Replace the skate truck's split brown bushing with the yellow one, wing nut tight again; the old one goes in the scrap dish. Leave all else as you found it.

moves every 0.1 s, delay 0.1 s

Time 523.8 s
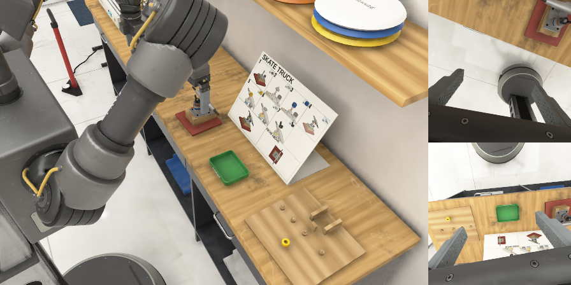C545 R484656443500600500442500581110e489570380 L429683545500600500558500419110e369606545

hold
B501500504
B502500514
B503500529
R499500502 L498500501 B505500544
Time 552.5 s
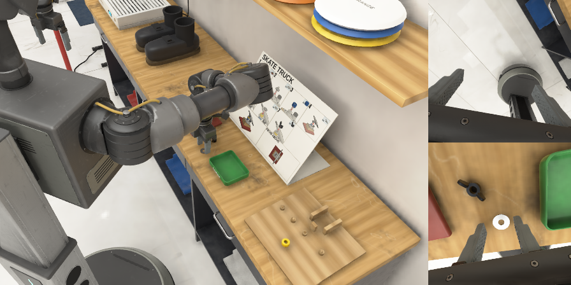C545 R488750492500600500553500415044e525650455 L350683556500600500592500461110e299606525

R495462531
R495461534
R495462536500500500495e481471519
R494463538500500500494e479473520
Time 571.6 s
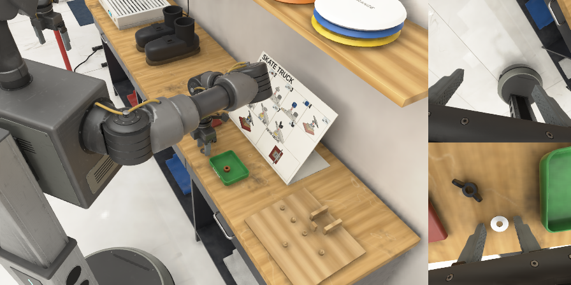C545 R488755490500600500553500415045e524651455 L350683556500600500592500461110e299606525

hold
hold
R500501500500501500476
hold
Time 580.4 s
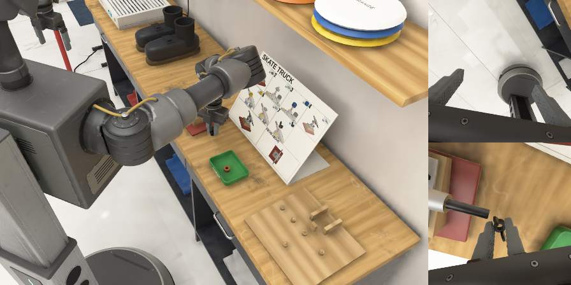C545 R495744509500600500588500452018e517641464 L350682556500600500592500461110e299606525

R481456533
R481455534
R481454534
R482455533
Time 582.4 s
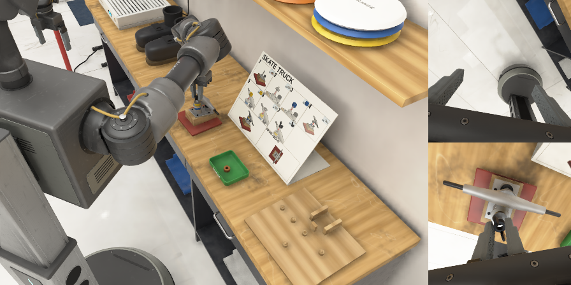C545 R481727533500600500588500452018e495634478 L350683556500600500592500461110e299606525

R500505500500523500500
R500502500500544500500
R499502500500557500500
R499502500500557500500e501512499
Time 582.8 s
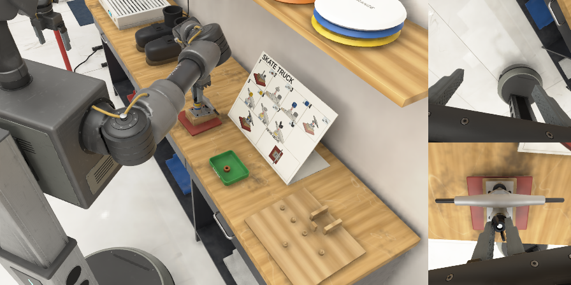C545 R481728533500600500554500416018e496638478 L350683556500600500592500461110e299606525

R499502500500537500500
R499502500500516500500
hold
hold
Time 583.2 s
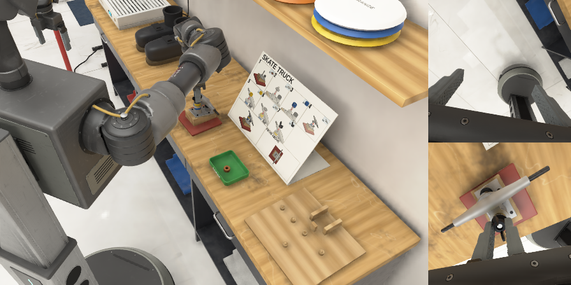C545 R481728533501600500524500403018e496639478 L350683556500600500592500461110e299606525

R499502500500500501525
hold
hold
hold
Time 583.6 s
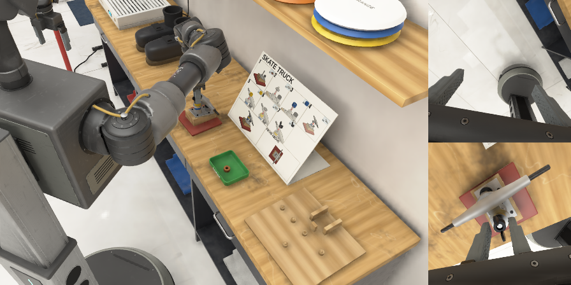C545 R481729534500600500524500403043e496640478 L350683556500600500592500461110e299606525

hold
hold
R501499499
R501495498
R503492497e503489497
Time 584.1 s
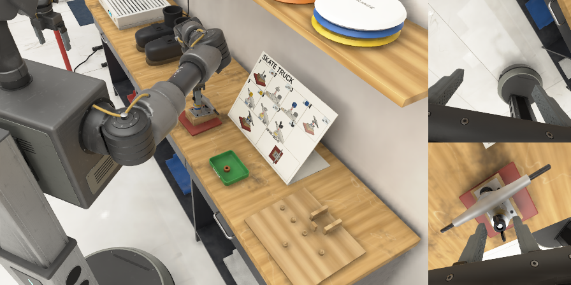C545 R481728533500600500524500403043e497639478 L350683556500600500592500461110e299606525

R512493496500498500500e505486496
R521497495500496500500
R523499490500495500500
R517501483500495500500
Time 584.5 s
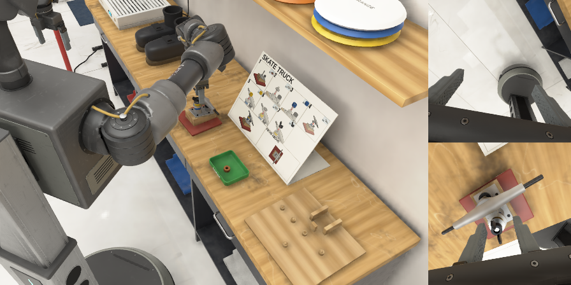C545 R487726532500600500527500404043e501636475 L350682556500600500592500461110e299606525

R506500479500495500500
R496500477500495500500
R485500480500495500500
R478499486499495500500
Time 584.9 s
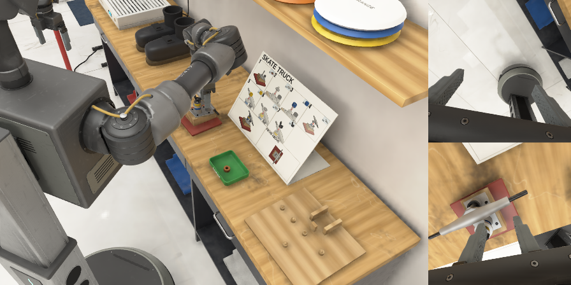C545 R489726525500600500533500406043e507634471 L350683557500600500592500461110e298606525

R474500496499495500500
R474500506500495500500
R482500515500495500500
R492500521500495500500
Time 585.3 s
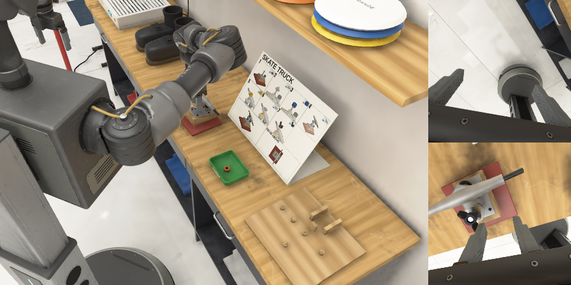C545 R479726523500600500540500408042e503635473 L350683556500600500592500461110e299606525

R503500524500495501500
R513500524500494501500
R523500517500495500500
R528500510501495500500
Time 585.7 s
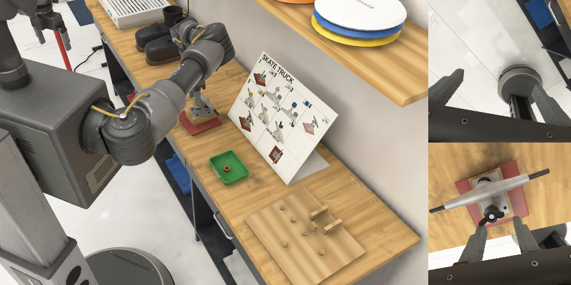C545 R480727531500600499546500411042e497635477 L350683556500600500592500461110e299606525

R528500499501495500500
R523500489501495500500
R513500481500495499500
R503500476500495499500e521492486
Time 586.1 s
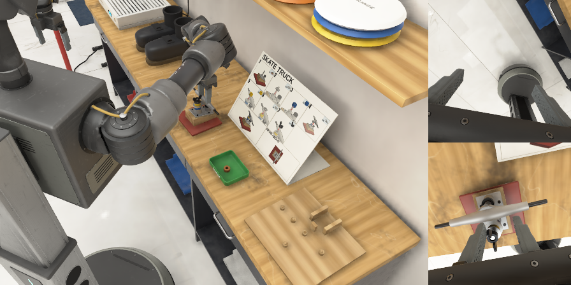C545 R489727532499600500552500415043e500635475 L350683557500600500592500461110e298606525

R492500476500495500500e517493488
R483500480500496500500e511495492
R476500489500495500500e500499500
R474500497499495500500e490500507
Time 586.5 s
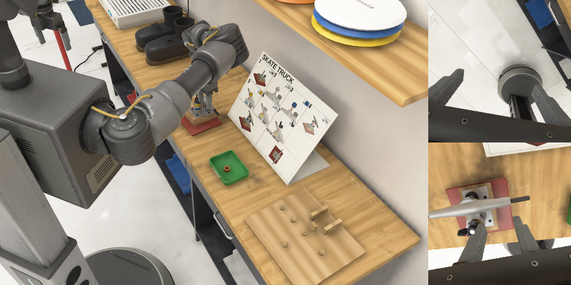C545 R488727523500600500557500418043e507633471 L350683556500600500592500461110e299606525

R478500509499495500500e484501511
R485500518500495500500e480501513
R496500524500494500500
R506500526500495501500
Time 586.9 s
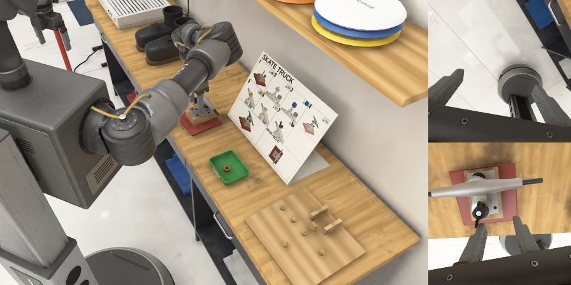C545 R479727526500600500564500423042e500633476 L350683556500600500592500461110e299606525

R517500522500495500500
R523500517501495500500
R527500507501495500500
R525500496500495500500
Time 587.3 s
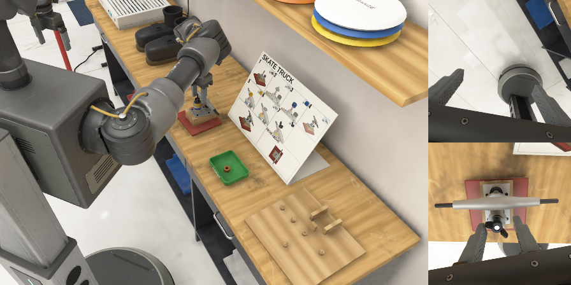C545 R486727535500600500569500428043e496634478 L350683556500600500592500461110e298606525

R519500486500495500500
R510500479500495500500
R499500475500496500500
R489500475500495500500
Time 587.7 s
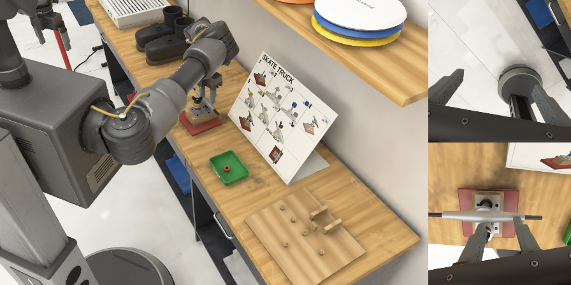C545 R492727530500600500574500432043e502633474 L350683556500600500592500461110e298606525

R480500481500495500500
R475500490500495500500
R476499502500495500500
R480500512499495500500
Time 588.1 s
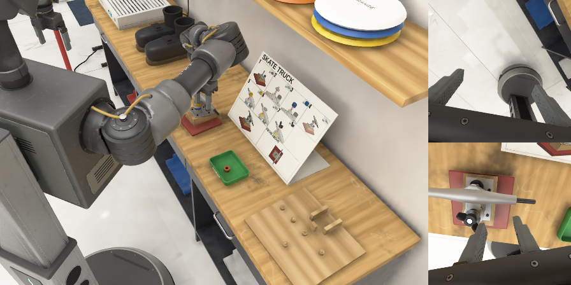C545 R486727523500600500578500437042e506632471 L350682556500600500592500461110e299606525

R489500521499495500500
R498500526500495500500
R509500526500495500500
R517501523501495500500
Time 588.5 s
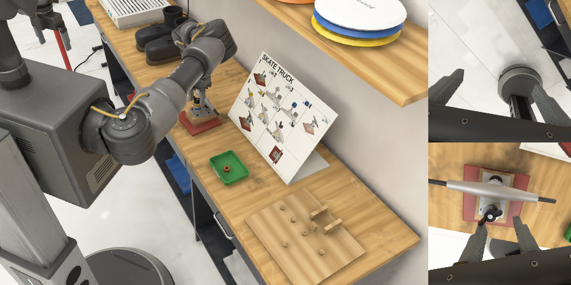C545 R481727530500600499582499442042e498633476 L350683556500600500592500461110e299606525

R524501515501495500500
R525500505501495500500
R522499493500495500500
R517499483500495500500
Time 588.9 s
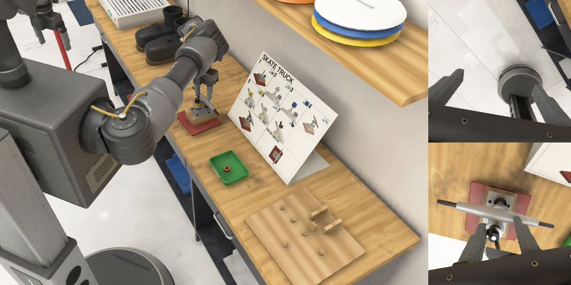C545 R490727536500600500586500449043e496634478 L350683557500600500592500461110e298606525

R507500476500495500500
R498500473500495500500
R487500477500495500500
R480500483500495500500
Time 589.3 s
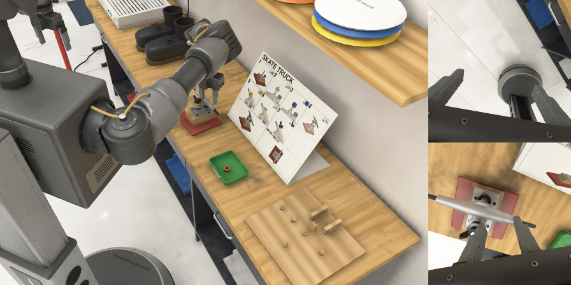C545 R492727527500600500589500455043e505631472 L350683556500600500592500461110e298606525

R476500494500495500500
R477500505500495500500
R482500516499495500500
R490500524499495501500
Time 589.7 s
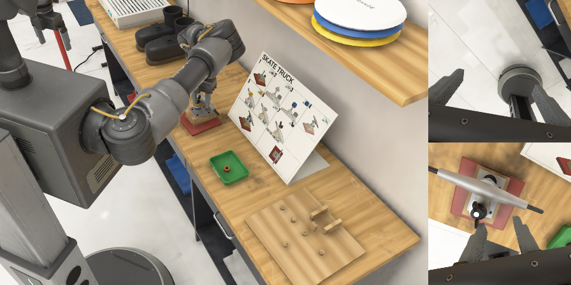C545 R484728525500600501592500461042e503631473 L350683556500600500592500461110e299606525

R500500528500494501500
R507500526501495500500
R502501512501497500500
R494503496
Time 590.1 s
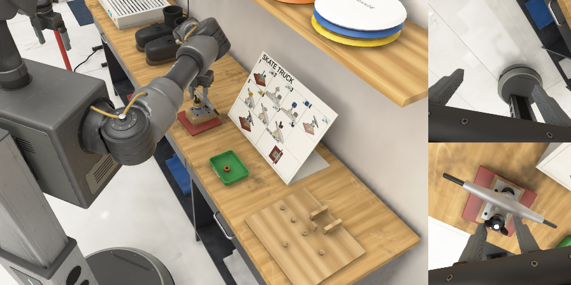C545 R483728535500600500595500468043e493633479 L350683556500600500592500461110e299606525

R492502491
hold
hold
R500500500
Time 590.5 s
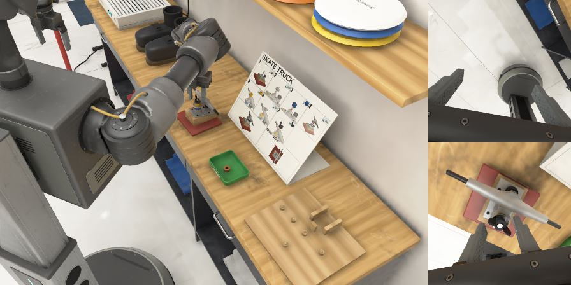C545 R481728533500600500595500468043e494633478 L350682556500600500592500461110e298606525

hold
R500501500
R500503499
R500504499500500500466
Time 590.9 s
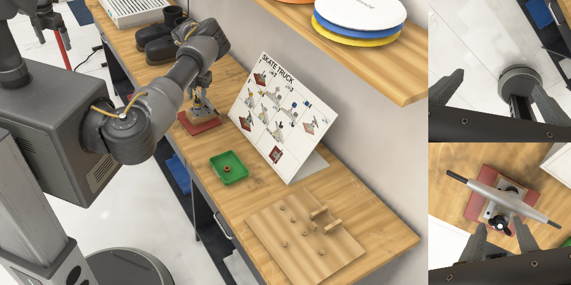C545 R481729533500600500595500468043e494633478 L350683556500600500592500461110e298606525

hold
hold
hold
hold
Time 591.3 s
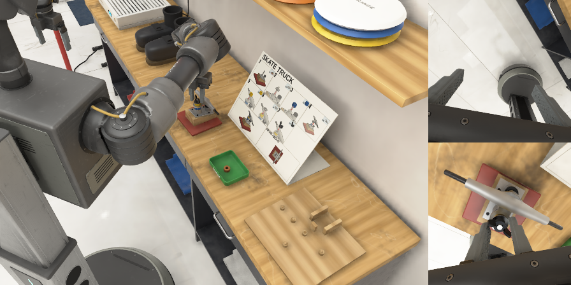C545 R481730533500600500595500468019e494634478 L350683556500600500592500461110e299606525

hold
R500499500500509500500
R500499500500524500500
R500499500500537500500
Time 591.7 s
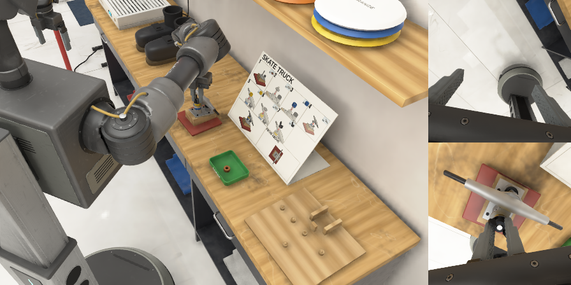C545 R481730533500600500594500465018e494634478 L350683556500600500592500461110e299606525

R500499500500542500500
R500499500500542500500
R500499500500542500500
R500499500500541500500
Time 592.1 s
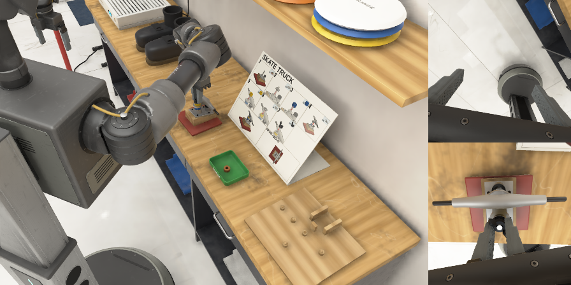C545 R481730533500600500557500418018e496639478 L350683556500600500592500461110e299606525

R500499500500540500500e500501500
R500499500500538500500
R500499500500537500500e500498501
R500499500500530500500
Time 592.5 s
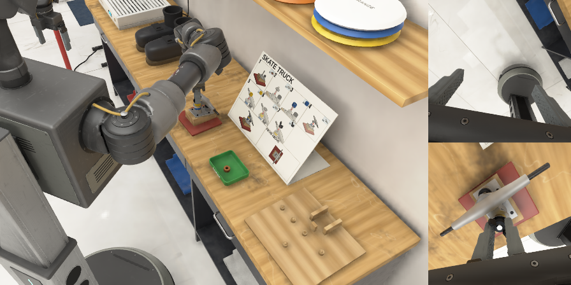C545 R481730533500600500514500401018e496640478 L350682556500600500592500461110e299606525

R500499500500517500500
hold
hold
hold
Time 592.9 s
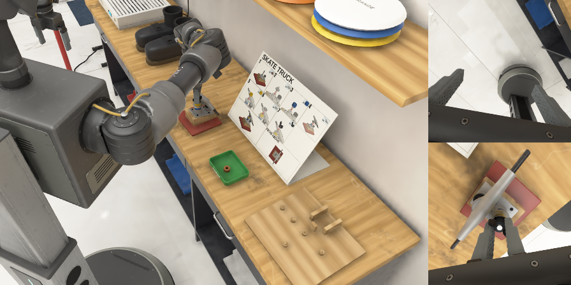C545 R481730533500600500489500401018e496640478 L350683556500600500592500461110e298606525

hold
R500499500500503500532
hold
hold
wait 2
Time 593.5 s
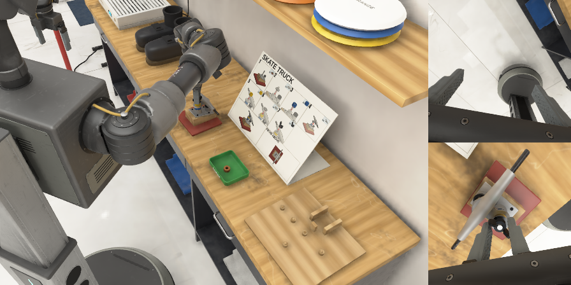C545 R481729533500600500488500401033e496640478 L350683556500600500592500461110e299606525

hold
R500496499
R499487499e501488499
R496473498500500500508e502477498
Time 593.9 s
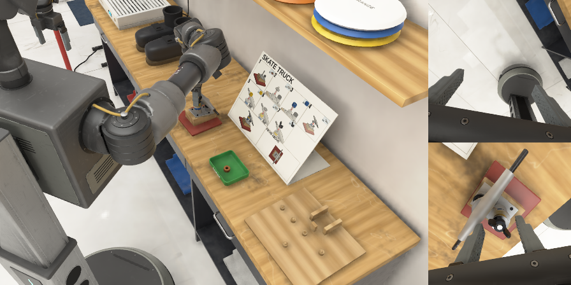C545 R481729533500600500487500401050e496640478 L350683556500600500592500461110e299606525

R491460495e501462496
R484453491500500500523e500455494
R478454486e498455493
R478462485499500500508e498465493
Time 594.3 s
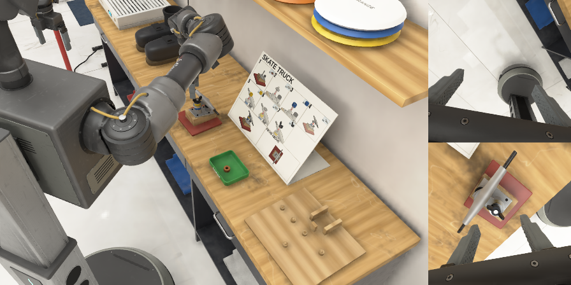C545 R478715532500600501487501401072e497626476 L350683556500600500592500461110e299606525

R482472488e496471494
R489483493e496481496
R495492497
hold
